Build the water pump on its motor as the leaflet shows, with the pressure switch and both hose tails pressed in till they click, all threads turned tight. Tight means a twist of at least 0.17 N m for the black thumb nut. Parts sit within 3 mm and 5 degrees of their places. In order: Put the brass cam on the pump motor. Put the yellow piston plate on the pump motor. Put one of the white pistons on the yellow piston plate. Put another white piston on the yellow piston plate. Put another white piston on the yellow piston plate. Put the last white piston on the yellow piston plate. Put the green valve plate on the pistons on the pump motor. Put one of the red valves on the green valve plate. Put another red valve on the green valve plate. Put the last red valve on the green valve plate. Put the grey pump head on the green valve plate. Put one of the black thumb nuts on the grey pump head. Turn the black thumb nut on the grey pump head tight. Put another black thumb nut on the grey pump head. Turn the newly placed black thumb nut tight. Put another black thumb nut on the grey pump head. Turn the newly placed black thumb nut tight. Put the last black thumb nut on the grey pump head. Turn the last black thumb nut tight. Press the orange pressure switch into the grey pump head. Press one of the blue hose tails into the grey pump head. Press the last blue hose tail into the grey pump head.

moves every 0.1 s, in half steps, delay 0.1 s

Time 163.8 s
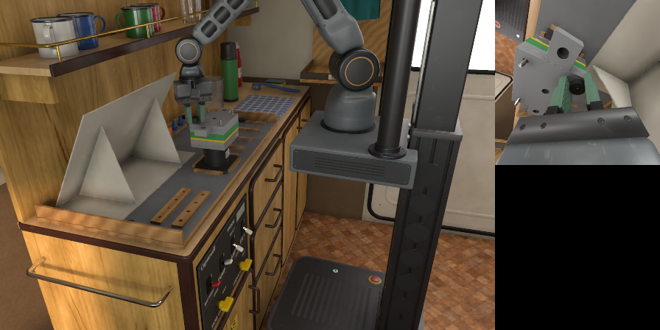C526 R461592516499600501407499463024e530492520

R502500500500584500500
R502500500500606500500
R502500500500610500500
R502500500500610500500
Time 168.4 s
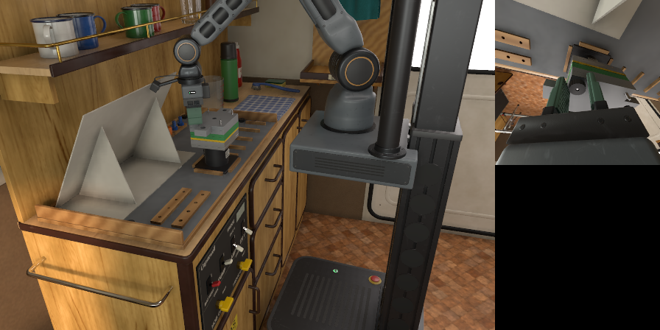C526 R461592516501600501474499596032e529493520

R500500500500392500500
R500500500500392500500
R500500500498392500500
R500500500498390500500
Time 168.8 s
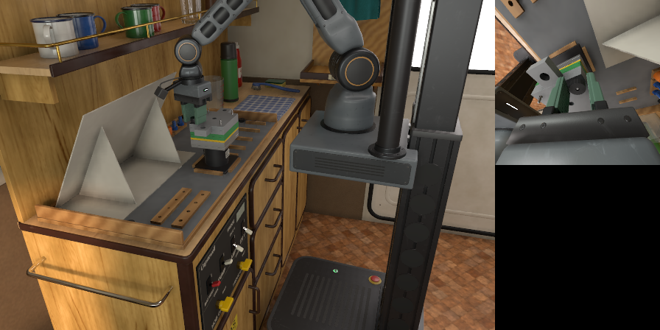C526 R461592516500600501412499548032e529492520

R500500500500390500500
R500500500500400500500
R500500500500436500500
hold
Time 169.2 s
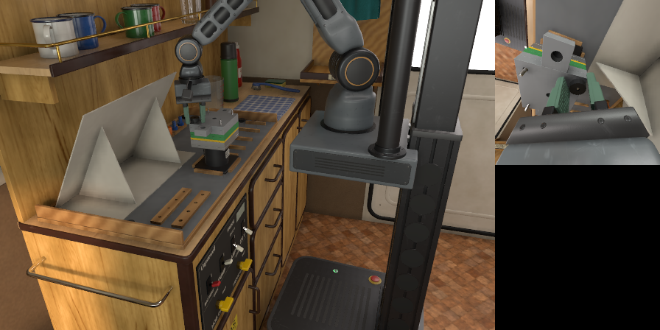C526 R461592516499600501404499472032e529492520

hold
hold
R500500500500500500487
hold
hold
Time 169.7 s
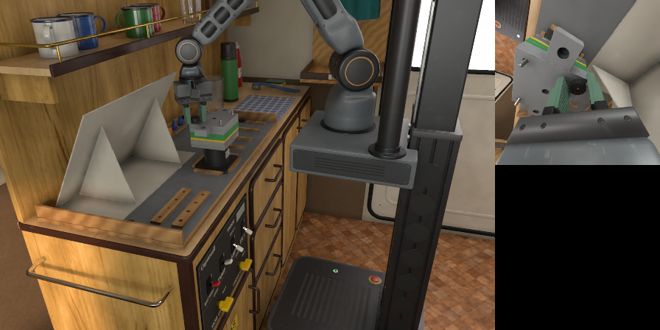C526 R461592516499600501407499462032e529492520

hold
hold
hold
R502500500500524500494
R502500500500568500500
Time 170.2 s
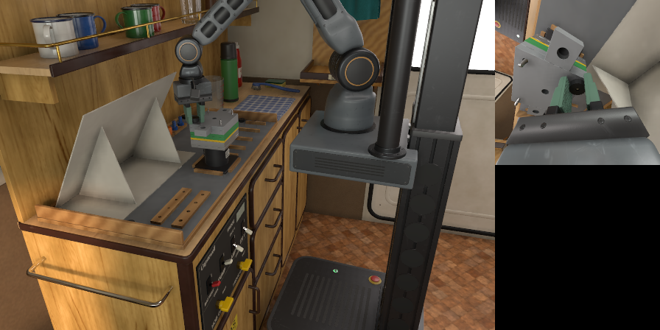C526 R461592516499600501407499462024e529492520

R502500500500598500500
R500500500500608500500
R500500500500608500500
R500500500502608500500
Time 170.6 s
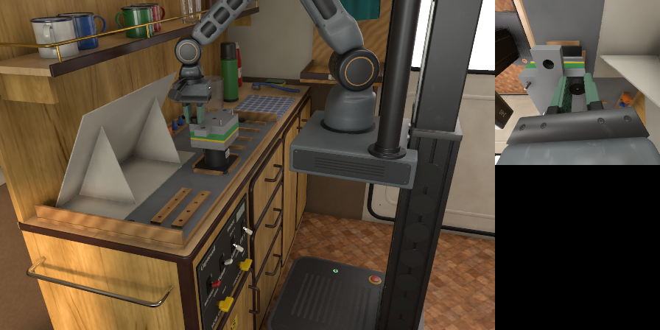C526 R461592516499600501403499523023e529492520

R500500500502608500500
R500500500500608500500
R500500500500610500500
R500500500500610500500
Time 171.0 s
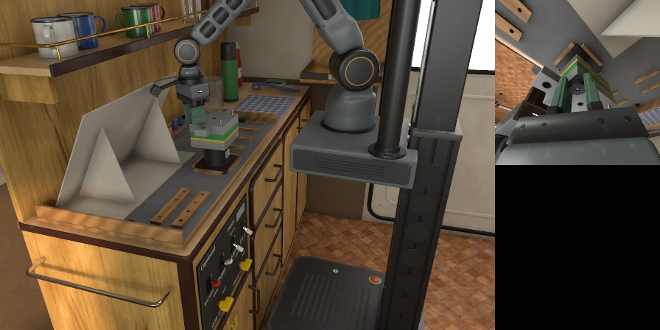C526 R461592516501600501449499586023e529493520

R500500502502608500500
R500500502502608500500
R500500502502608500500
R500500502502608500500
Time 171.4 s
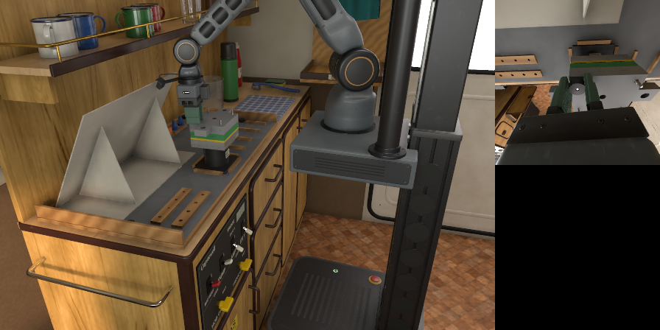C526 R461593516501600500526500596023e529493520

R500500502502608500500
R500500502502610500500
R500500502502610500500
R500500502502608500500
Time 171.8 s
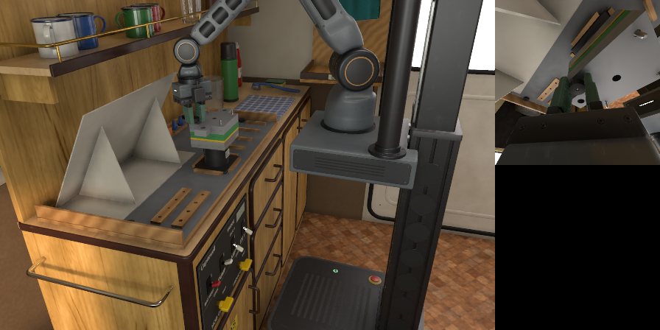C526 R461593516501600499588500548023e529493520

R500500502502608498500
R500500502502608498500
R502500502502608498500
R502500502502608500500
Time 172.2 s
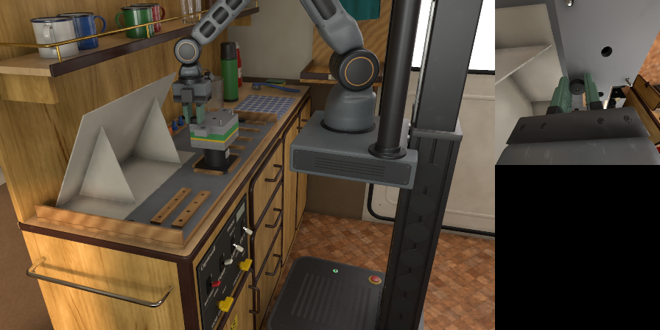C526 R461593516500600498595499470023e529493520

R502500502500586500500
R502500502500542500500
hold
hold
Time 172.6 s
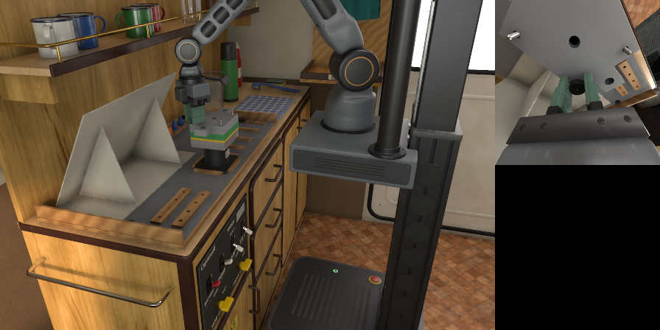C526 R461593516499600498563499422023e529492520

R502500502500500498510
R502500502500500498509
hold
hold
R500500500500492500500
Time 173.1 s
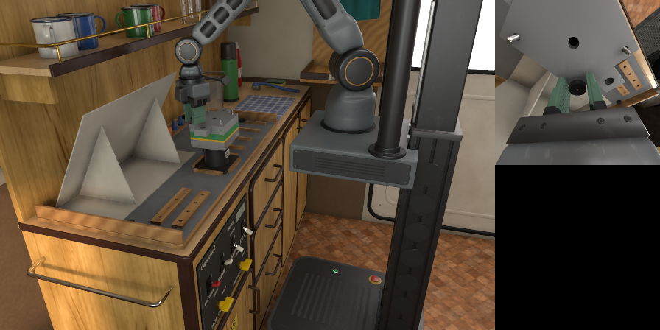C526 R461593516500600498562499422033e529492520

R498500498500454500500
R500500500500414500500
R500500500500396500500
R500500500500392500500
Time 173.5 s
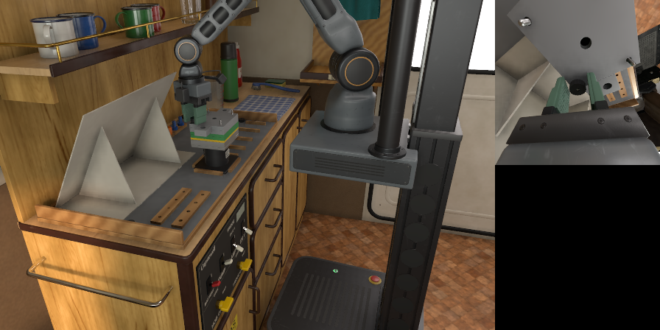C526 R461593516500600499584499446032e529493520

R500500500500392500500
R500500500498392500500
R500500500498392500500
R500500500500392500500
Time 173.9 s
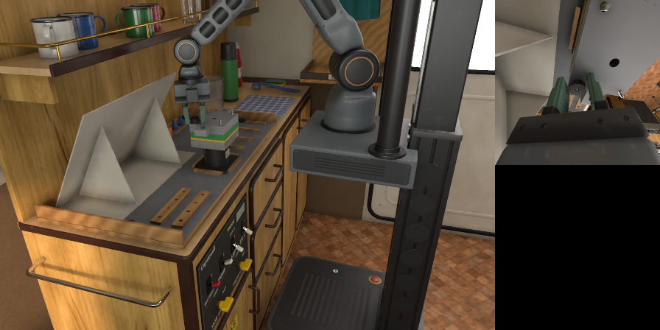C526 R461593516501600499597499522032e529493520

R500500500500392500500
R500500500500392500500
R500500500500392500500
R500498500498392500500
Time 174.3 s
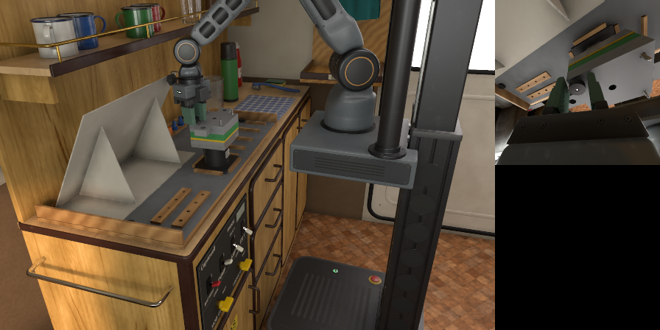C526 R461593516501600500552499586032e529493520

R500498500498392500500
R500500502500392500500
R500500500500392500500
R500500500500392500500
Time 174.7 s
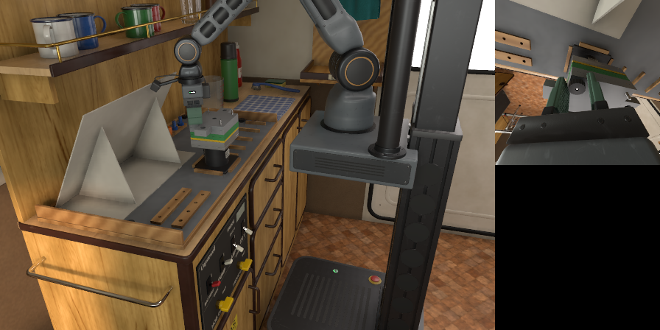C526 R461593516500600501475499597032e529493520

R500500500500390500500
R500500500500390500500
R500500500500392500500
R500500500500392500500
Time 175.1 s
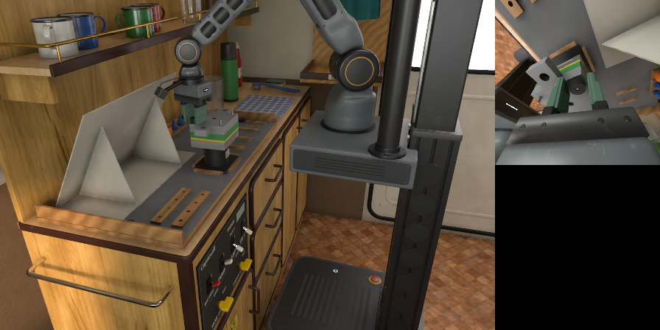C526 R461593516500600501413499548032e529492520

R500500500500392500500
R500500500500400500500
R500500500500436500500
hold
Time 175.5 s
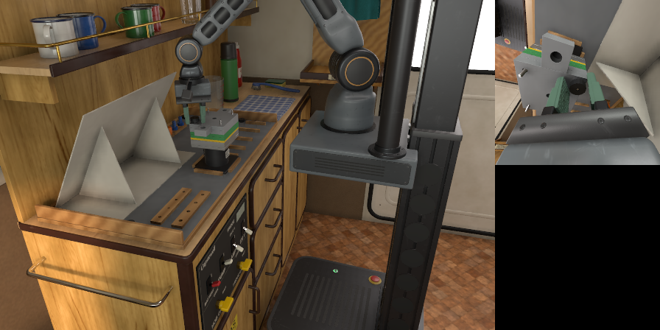C526 R461593516499600501404499473032e529492520

hold
hold
R500500500500500500487
hold
hold
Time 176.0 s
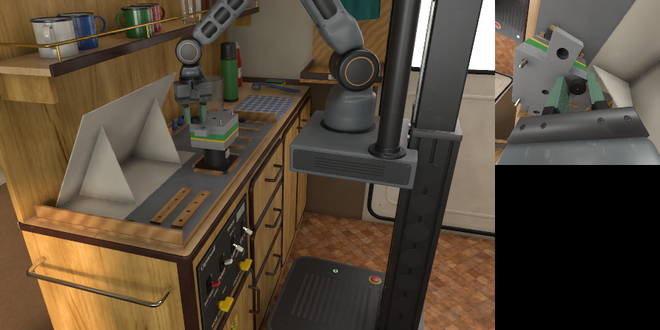C526 R461593516499600501407499463032e530492520

hold
hold
hold
R500500502500524500495
R500500502500566500500
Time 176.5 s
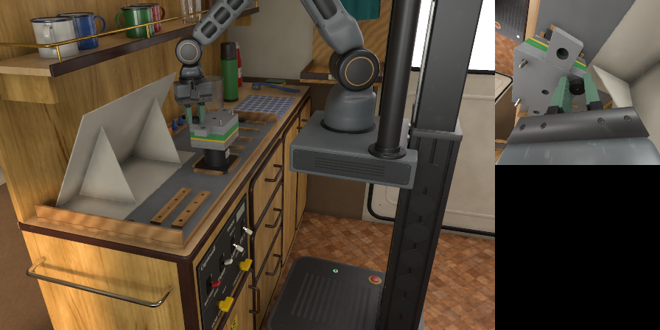C526 R461593516499600501407499463023e529492520

R500500502500598500500
R500500500500608500500
R500500500500608500500
R500500500500608500500
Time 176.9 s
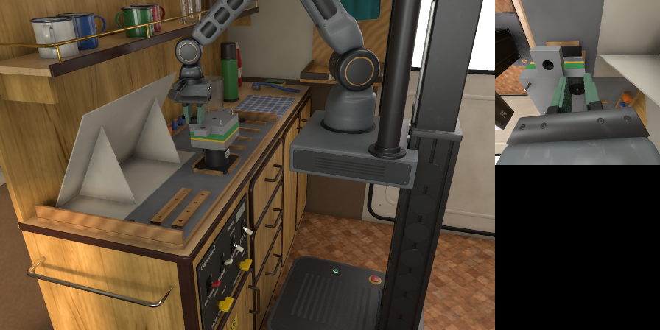C526 R461593516499600501403499524023e529492520

R500500500500608500500
R500500502500608500500
R500500502500610500500
R500500502502610500500
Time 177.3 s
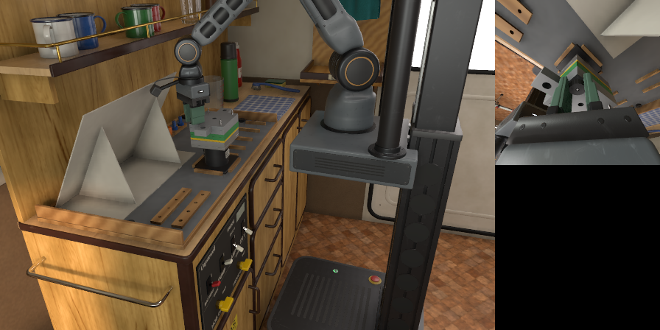C526 R461593516500600501449499586023e529493520

R500500502502608500500
R500500500500608500500
R500500500500608500500
R500500502500608500500
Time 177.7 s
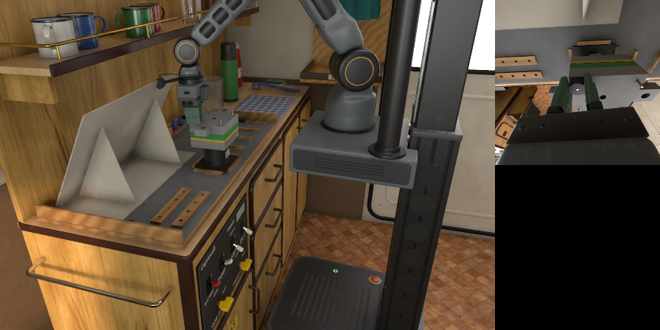C526 R461593516501600500527500596023e529493520

R500500502502610500500
R500500502502610500500
R500500502500608500500
R500500502500608500500
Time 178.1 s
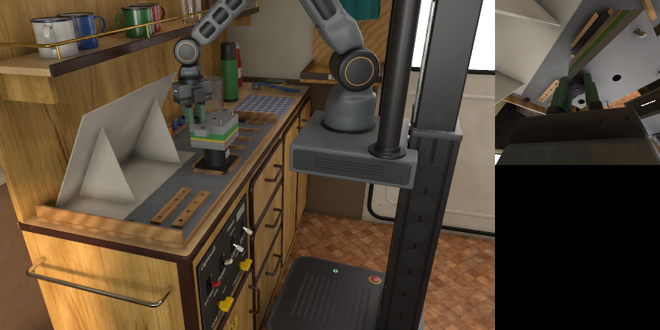C526 R461593516501600500588500547023e529493520

R500500502500608500500
R500500502500608500500
R500500502500610500500
R500500502500610500500
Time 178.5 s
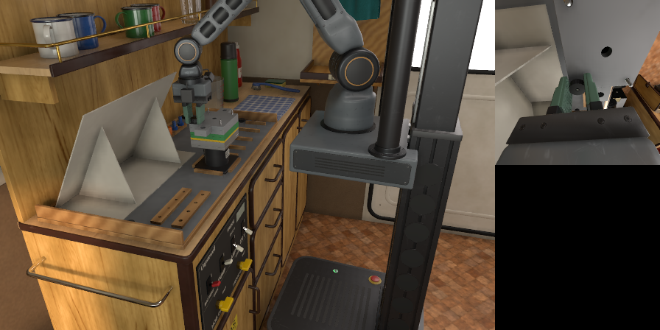C526 R461593516500600499595500469023e529493520

R500500502500584498500
R500500502500542498500
hold
hold
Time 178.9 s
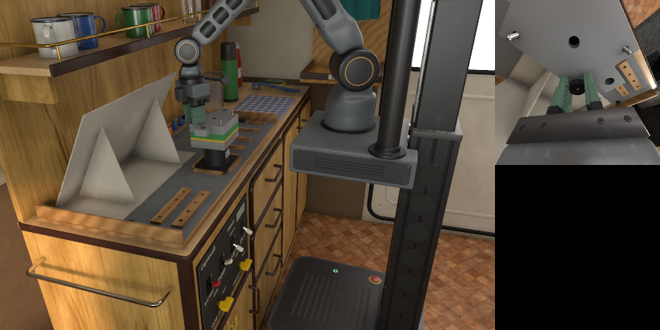C526 R461593516500600498562499422023e529493520

R500500502500498500510
R500500502500498500509
hold
hold
hold
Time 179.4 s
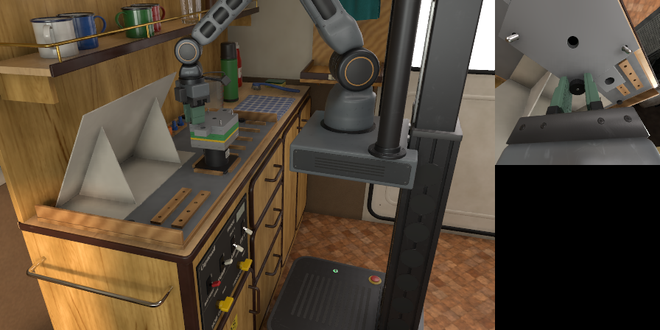C526 R461593516500600499562499421028e529493520

hold
R500500498500492500500
R500500500500456500500
R500500500500416500500
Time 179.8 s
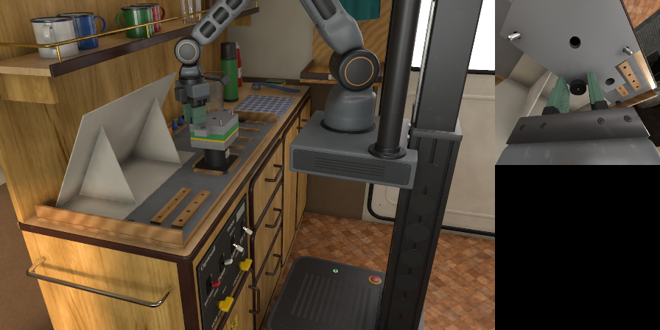C526 R461593516500600499567499425032e529493520

R500500500500396500500
R500500500500392500500
R500500500498390500500
R502500500498390500500
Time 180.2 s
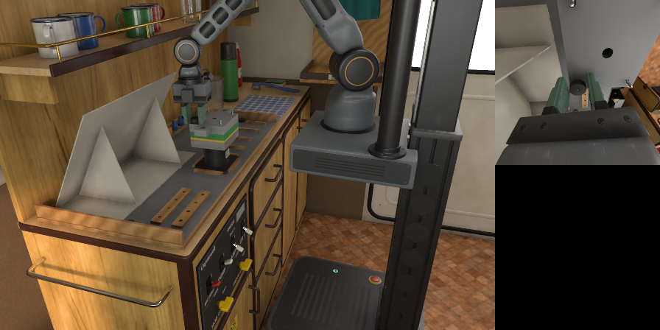C526 R461593516501600499600499492032e529493520

R502500500500392500500
R500500500500392500500
R500500500500392500500
R500500500498392500500
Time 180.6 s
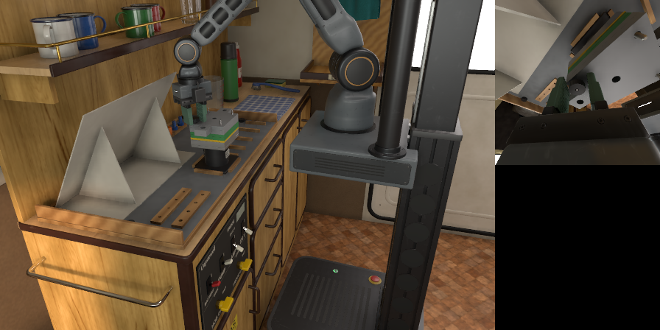C526 R461593516501600500575499566032e529493520

R500498500498392500500
R500500500500392500500
R500500500500390500500
R500500500500390500500
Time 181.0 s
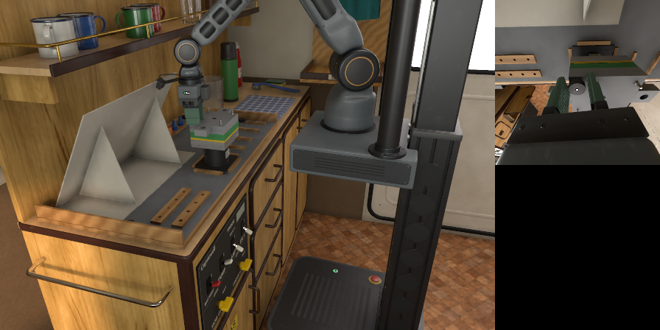C526 R461593516501600501505499600032e529493520

R500500502500392500500
R500500500500392500500
R500500500500392500500
R500500500500392500500
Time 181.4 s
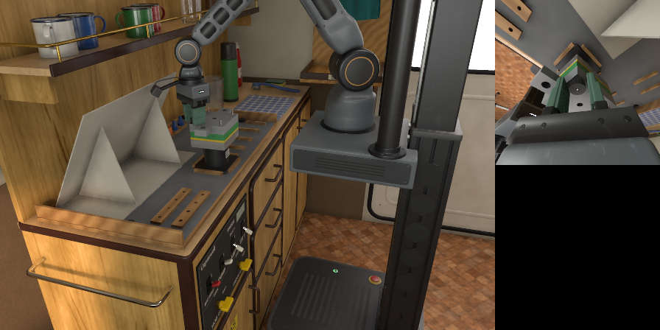C526 R461593516500600501431499572032e529493520

R500500500500390500500
R500500500498390500500
R500500500498392500500
R500500500500400500500
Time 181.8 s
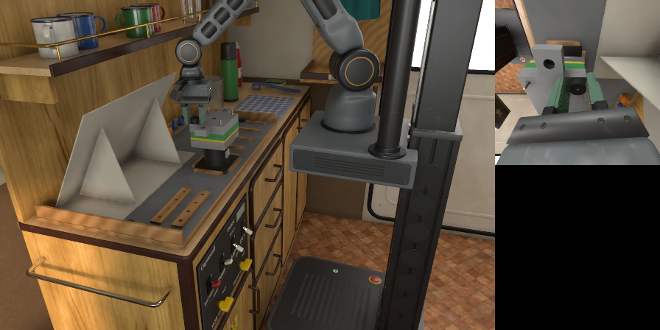C526 R461593516499600500400499500032e529492520

R500500500500436500500
R500500500500476500500
hold
hold
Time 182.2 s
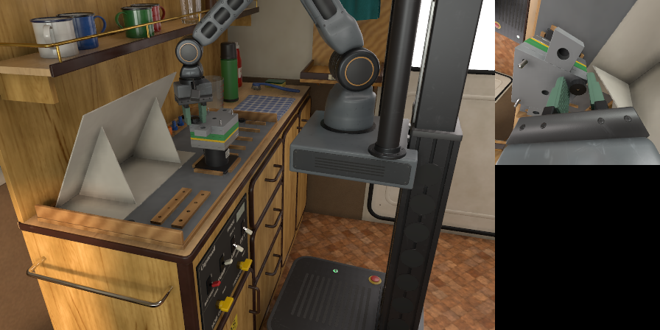C526 R461593516499600500407499463032e529492520

R500498500500500500487
hold
R500500500
hold
hold
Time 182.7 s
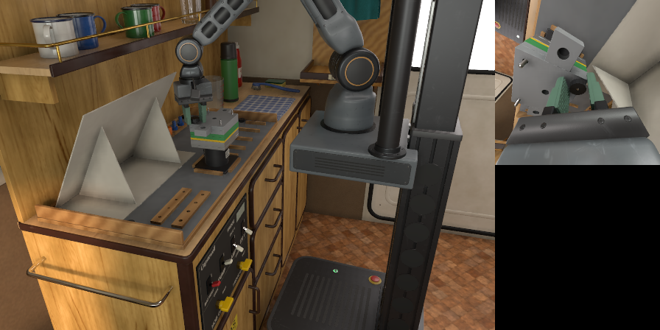C526 R461593516499600500407499462028e529492520

hold
R502500502500508500500
R502500502500546500493
R500500502500586500500
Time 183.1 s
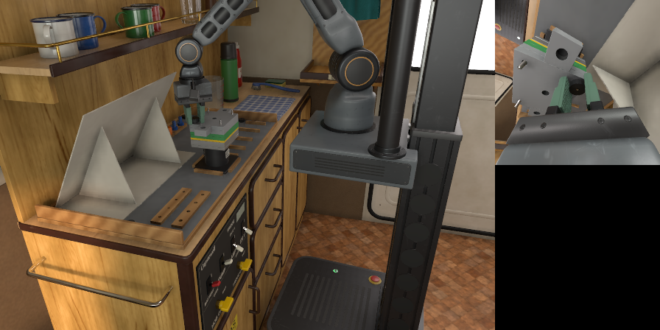C526 R461593516499600500405499468024e529492520

R500500500502608500500
R500500500502612498500
R500500500500610500500
R500500500500610500500
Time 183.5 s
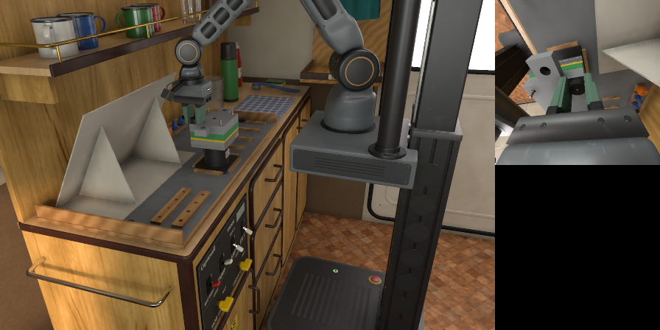C526 R461593516499600501410499544024e529492520

R500500500500610500500
R500500500500610500500
R500500502500610500500
R500500502500610500500
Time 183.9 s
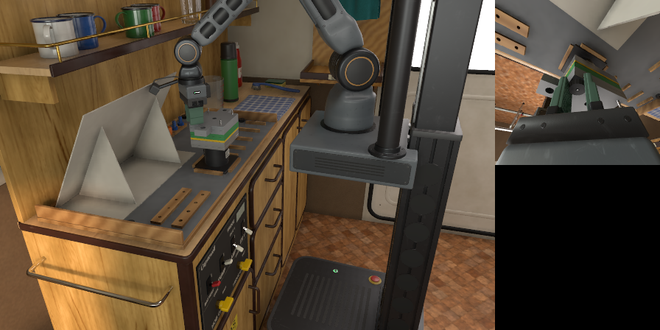C526 R461593516500600501470499595024e529493520

R500500502502612500500
R500500502502612500500
R500500502502610500500
R500500502502610500500
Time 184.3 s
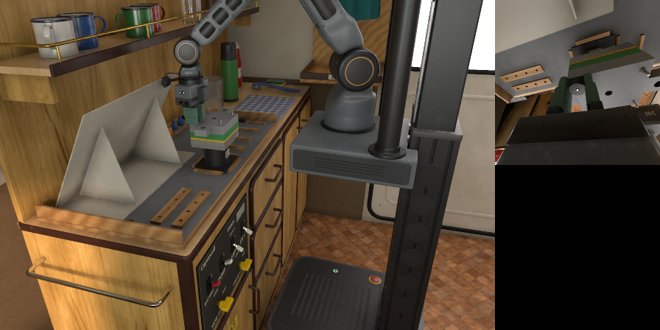C526 R461593516501600500549500587024e529493520

R500500502502610498500
R500500502502608498500
R500500502502588500500
R502500500500568500500
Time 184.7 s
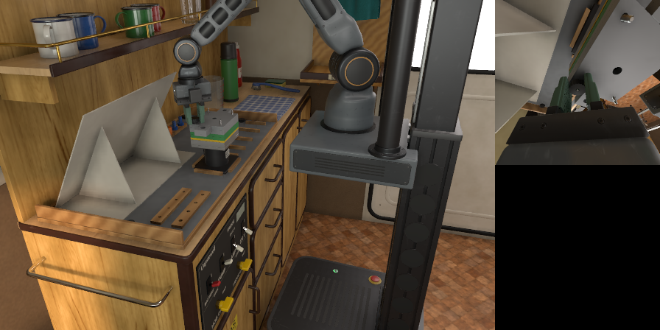C526 R461593516501600499596499527024e529493520

R502500500500558500500
R500500500500556500500
R500500500500554500500
R500500500500552500500
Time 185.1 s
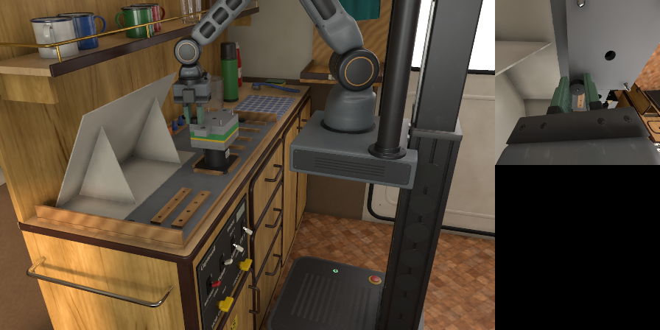C526 R461593516500600499599500485023e529493520

R500500500500534500500
hold
hold
R500500500500502498512
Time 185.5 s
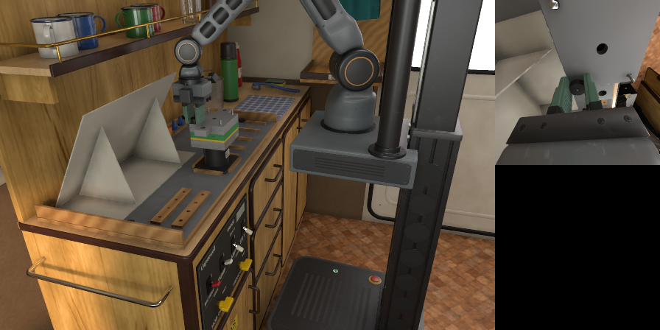C526 R461593516500600499594499467022e529493520

hold
R500500500500502500500
hold
hold
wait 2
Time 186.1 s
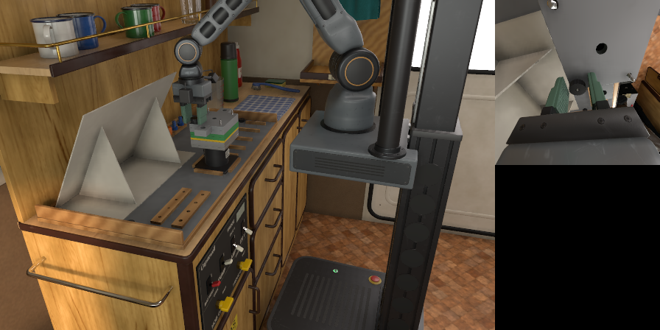C526 R461593516500600499594499466034e529493520

hold
R500496502
R500482502
R500468506500498500500
R505466532502490502500
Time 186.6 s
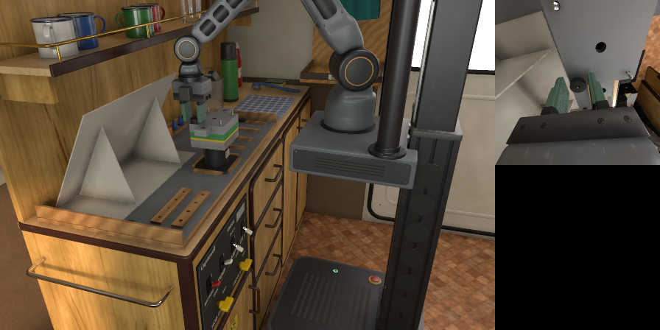C526 R461590517500600499594499466034e530492520

R507474564504480506500
R510486590504474508500
R509496600504470508500
R505506604506466508500
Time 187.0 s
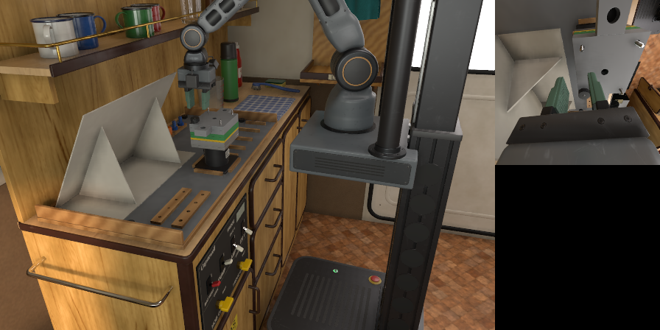C526 R463586531496600501598504481034e535489524

R499512606506464510500
R491518605508464510500
R483522601512464507500
R473528599514462507500
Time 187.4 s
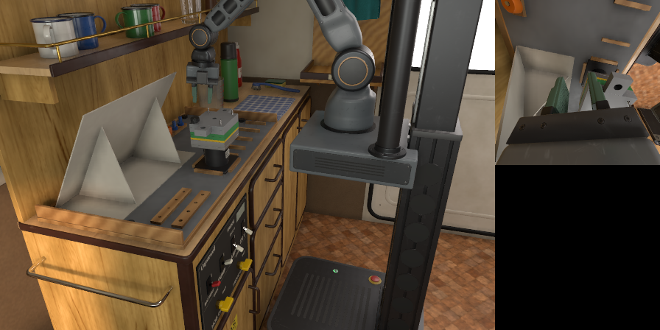C526 R462589554489599504599511508034e535490532

R466534596514460507500
R462536596514462507500
R460538594516462507500
R460538594516462507500
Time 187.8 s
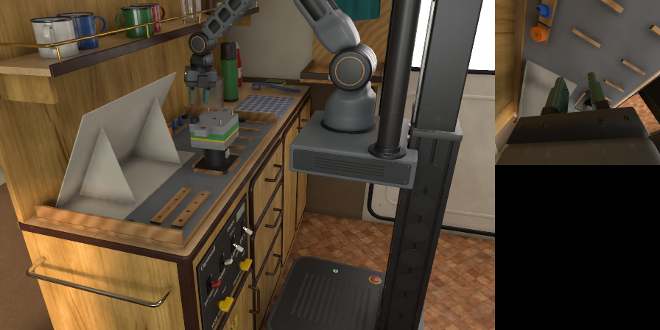C526 R456596575482598511592513536034e528496541

R460538592514462509500
R458536592514462509500
R458536592516460507500
R458538592516460507500
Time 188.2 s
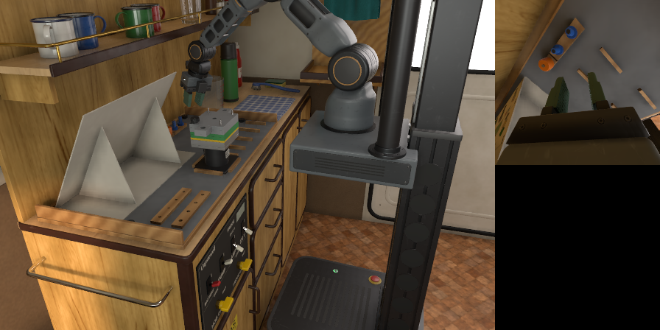C526 R447603595473595515577512562034e521506551

R460538592514462507500
R460538592514462509500
R458538592516462509500
R460536590516462507500
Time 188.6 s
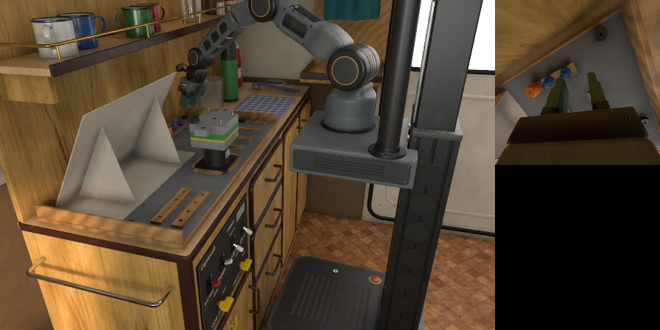C526 R440611615464592516556508583034e516520562

R462534586514464507500
R467528570510470508500
R474522549508478506500
R485512525
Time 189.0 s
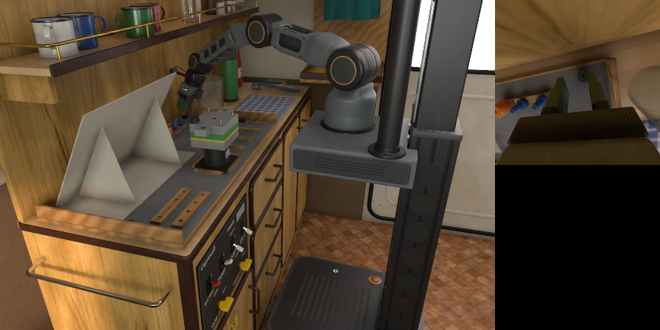C526 R433618632456589515534501594034e514540572

R494504506502496502500
hold
hold
hold
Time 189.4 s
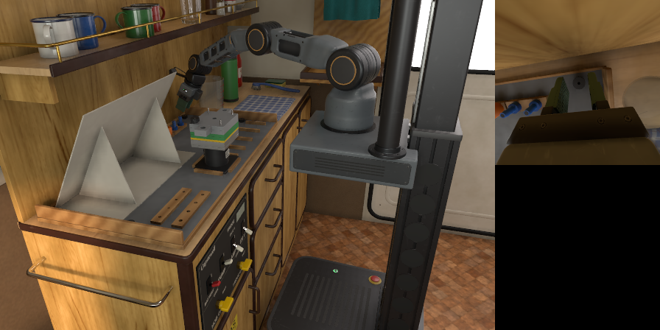C526 R432619634455588515531500595034e514546574

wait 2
R500520500
R498540500
R498544498
R500530498
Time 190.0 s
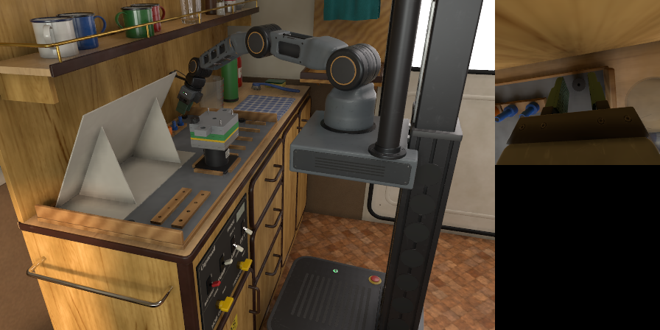C526 R431623634455588515531500595034e513549574

R502514500
R500506500
R500502500
hold
